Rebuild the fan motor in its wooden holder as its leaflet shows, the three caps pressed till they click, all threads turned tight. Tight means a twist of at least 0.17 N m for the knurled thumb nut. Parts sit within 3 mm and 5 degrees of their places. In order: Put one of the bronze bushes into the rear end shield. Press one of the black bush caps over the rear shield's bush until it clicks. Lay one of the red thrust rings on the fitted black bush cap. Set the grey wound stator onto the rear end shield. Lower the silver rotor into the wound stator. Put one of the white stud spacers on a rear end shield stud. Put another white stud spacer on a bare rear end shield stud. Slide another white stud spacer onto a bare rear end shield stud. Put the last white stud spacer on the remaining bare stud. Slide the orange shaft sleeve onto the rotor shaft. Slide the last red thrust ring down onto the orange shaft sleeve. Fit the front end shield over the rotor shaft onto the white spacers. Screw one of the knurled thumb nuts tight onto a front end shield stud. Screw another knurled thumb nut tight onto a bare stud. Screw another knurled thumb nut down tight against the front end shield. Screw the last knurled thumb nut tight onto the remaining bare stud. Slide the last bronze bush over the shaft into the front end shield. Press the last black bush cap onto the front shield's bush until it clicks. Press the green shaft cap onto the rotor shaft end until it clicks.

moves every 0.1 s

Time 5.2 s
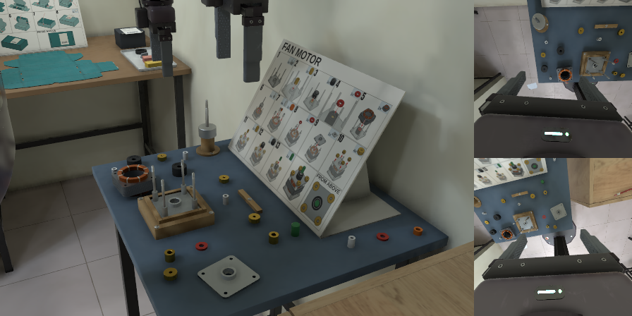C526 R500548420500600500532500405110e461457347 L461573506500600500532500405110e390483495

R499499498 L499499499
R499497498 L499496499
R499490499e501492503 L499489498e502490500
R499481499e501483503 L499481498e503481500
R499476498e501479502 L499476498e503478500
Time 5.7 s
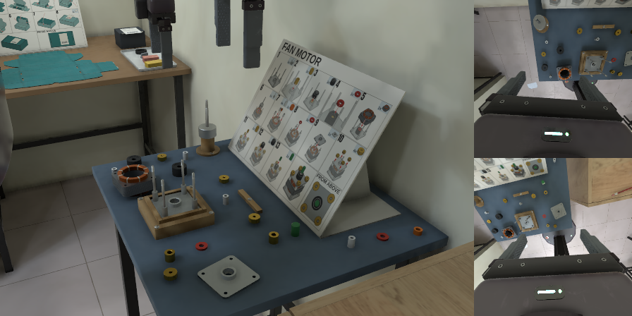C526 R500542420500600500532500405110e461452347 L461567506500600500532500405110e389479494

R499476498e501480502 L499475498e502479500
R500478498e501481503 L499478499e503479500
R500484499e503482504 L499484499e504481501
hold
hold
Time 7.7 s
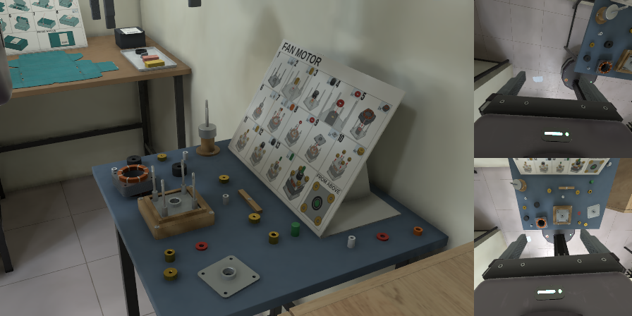C526 R473534479500600499551499414110e451443396 L417559555500600500551500414110e352469527

B501552537
B502550536
B502547534
B501543531
B501538527
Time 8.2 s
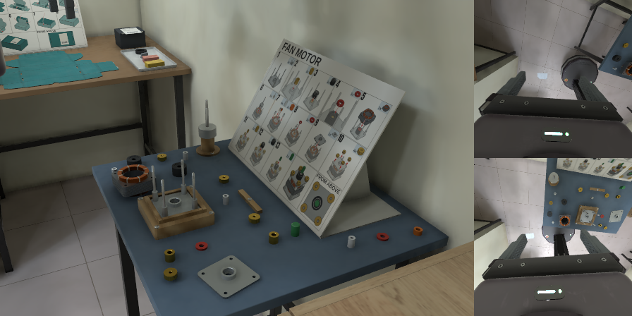C526 R450534513500600499562499421110e439443428 L385560580500600499562500421110e323469544

B501531522
B501524517
B501517512
B501510507
hold
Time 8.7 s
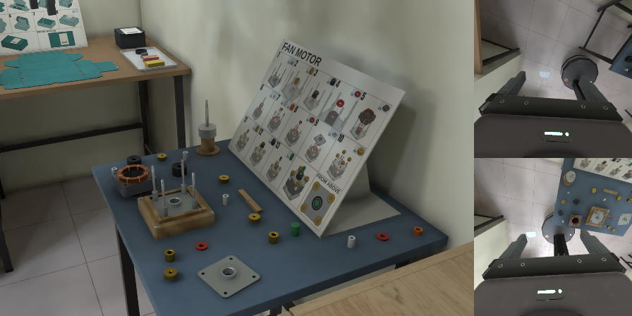C526 R440534525500600499566499424110e432443442 L372559589500600500566500424110e310469551

hold
hold
hold
hold
hold
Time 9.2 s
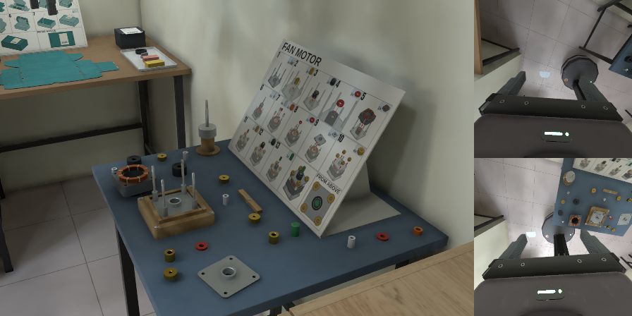C526 R441534524500600500565500424110e432443442 L372559588500600500565500424110e310469551

hold
hold
hold
hold
R505505492500506500460
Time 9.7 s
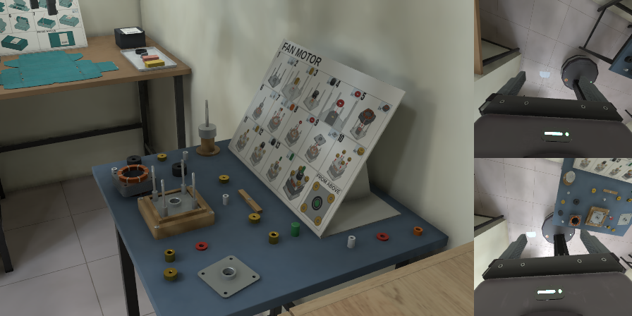C526 R441534524500600500565500424110e432443442 L372559588500600500565500424110e310469551

R510512486501514500460
R517521478501523500460
R524526472500529500500e534508491
R527530468500533500500e547516490
R528531466500535500460e551521487
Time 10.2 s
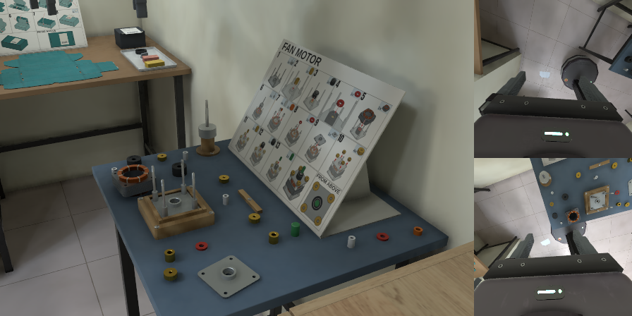C526 R451546512500600500525500403081e448446436 L372559589500600500565500424110e310469551

R528531466500535500460e548524485
R527531467500535500466e543526484
R527531467500535500500e542531482
R527531467500535500500e541537479
R527531467500534500500e537539477
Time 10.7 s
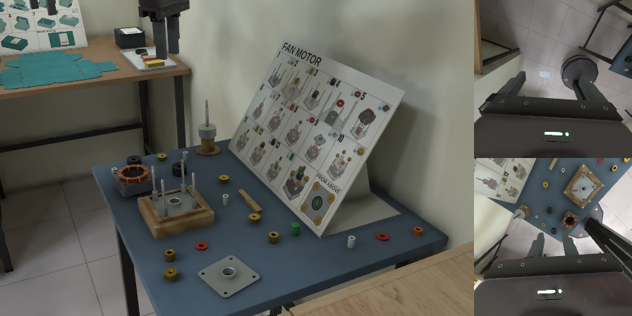C526 R466564495500600501459500409036e473462424 L372559589500600500565500424110e310469551

R528531466500534499500e531538475
R528531466499535499500e526538474
R527531467500535500500e519534474
R527531468500535500500e513528473
R527531467500535500500e511532472
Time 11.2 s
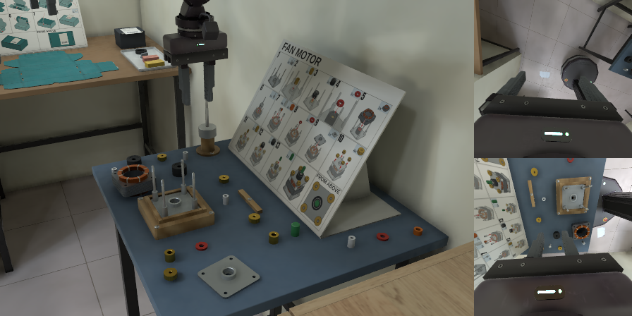C526 R483583475500600500408500461036e485482408 L372559589500600500565500424110e310469551

R528531467500535500500e508531472
R528531467500535500500e504526475
R528532467500534499500e502528474
R527531467500534499500e501529475
R527531467500535500500e499526478
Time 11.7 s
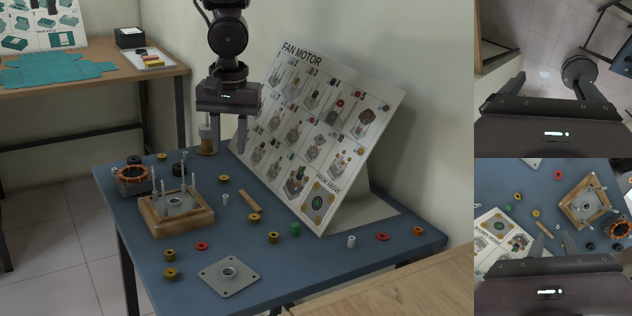C526 R499601457500600500404500527036e487498392 L372559588500600500565500424110e310469551

R527531468500535500500e497523480
R527531468500535499500e496524482
R527530468500534499500e497522485
R526529470500532500500e498515492
R523527472500530500500e499510496 Le503500502
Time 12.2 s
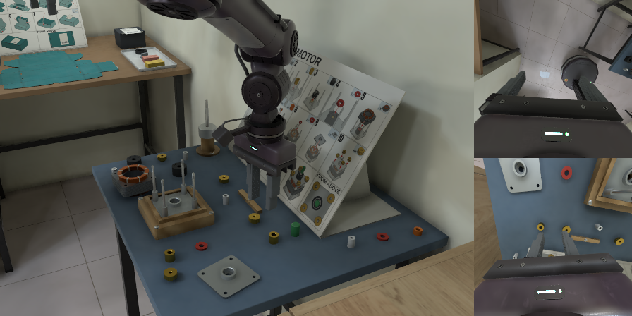C526 R514618440499600500440500580036e485510383 L372559588500600500565500424110e310469551

R517519480500523499500
R511512487501515499500
R505506493
R501500498500502500500
hold
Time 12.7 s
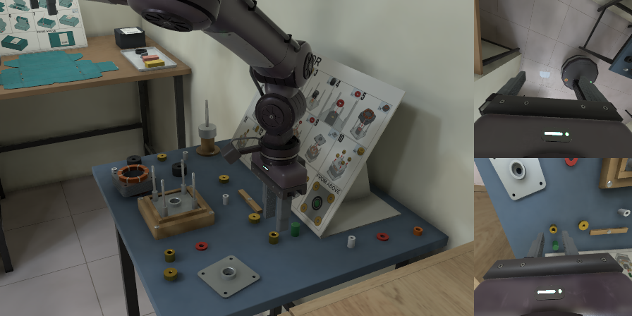C526 R518623435500600500457500590036e485512382 L372559588500600500565500424110e310470551

R499499500
hold
hold
R498499499
hold
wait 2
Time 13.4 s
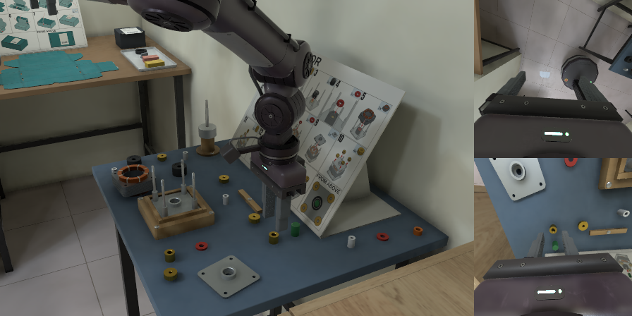C526 R518623435500600500457500590036e485512382 L372559588500600500565500424110e310470551

R498505500
R498511500
R499514499
R499513499
R499510499
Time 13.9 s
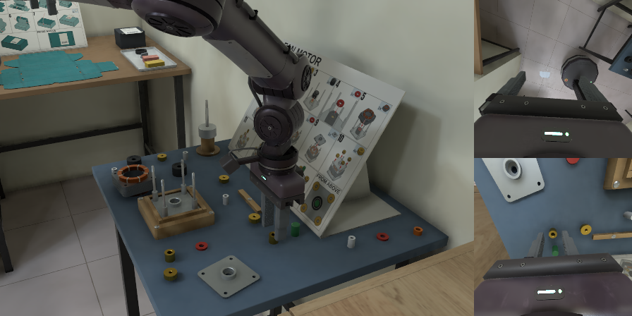C526 R517629435500600500457500590036e485514384 L372559588500600500565500424110e310470551

R500507499
hold
hold
R499499500500499499464
hold
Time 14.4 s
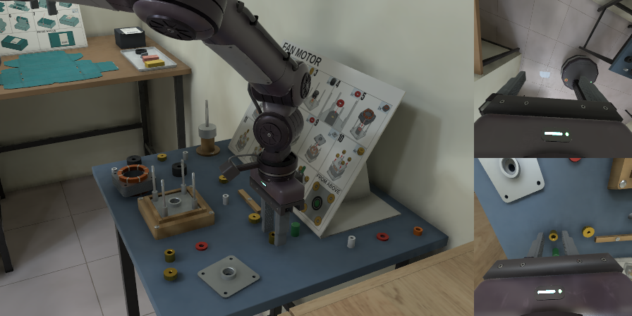C526 R517631434500600500456500590036e486515385 L372559588500600500565500424110e310470551

R499499500500500500500
hold
hold
hold
hold
hold
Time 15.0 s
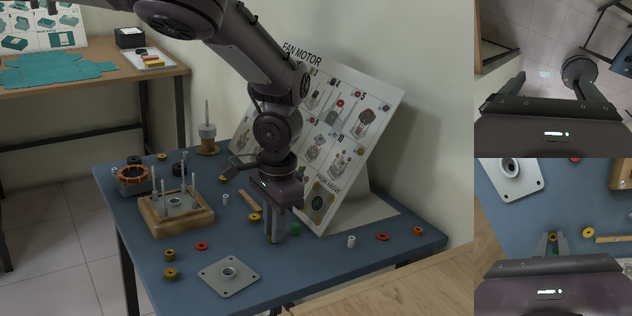C526 R517631435500600500456500590017e486515385 L372559588500600500565500424110e310470551

R498490500
R496480501
R488472504
R478468508
R469468512
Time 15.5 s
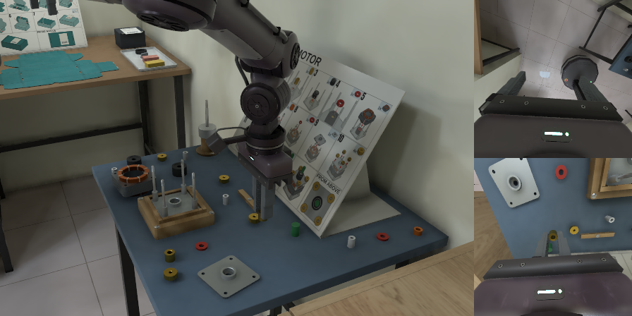C526 R511618438501600500456500590017e484512380 L372559588500600500565500424110e310470551

R463470516e499491495
R460473517e499491500
R459474517e501492502
R459474517
R460475517
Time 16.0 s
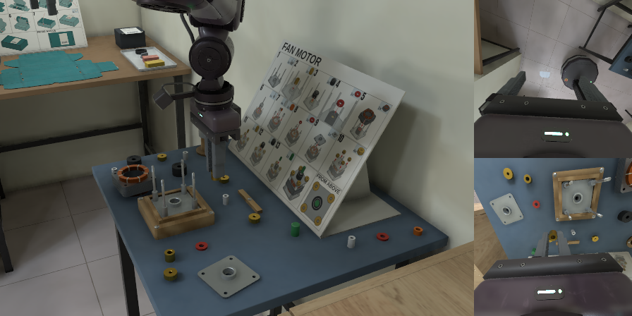C526 R489603448501600500456500590017e483508378 L372559588500600500565500424110e310470551

R464479515
R469485512
R473495510
R477506509
R483518507
